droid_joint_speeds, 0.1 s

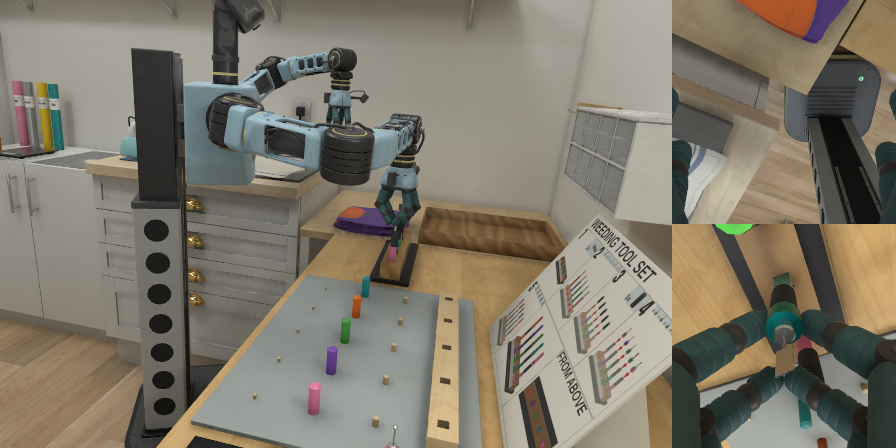R joints 81 50 -79 107 85 -96 102, 461 -192 144, 0 0 -100, 69 -72 0, 14, tips 18 -15 131, 19 15 131, -19 8 128, -19 -8 128. L joints 131 59 -107 115 -63 98 -35, 393 224 299, 0 0 -100, 0 -100 0, 112, tips 19 66 131, 19 -66 131, -19 -66 131, -19 66 131. Torso joints 623. Base. Camera 66 -1250 466, 22 93 -29, 98 -21 6

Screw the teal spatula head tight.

[-0.03, -0.12, 0.03, -0.02, -0.03, -0.03, 2.16, 1.00, 0.000, 0.000, 0.000, 0.000, 0.000, 0.000, 0.000, 0.000, 0.000, 0.000, 0.000, 0.000, 0.00, 0.00, 0.00, 0.00, 0.00, 0.00, 0.00, 0.00, 0.000, 0.000, 0.000, 0.000, 0.000, 0.000, 0.000, 0.000, 0.000, 0.000, 0.000, 0.000, 0.000, 0.000, 0.000, 0.00]
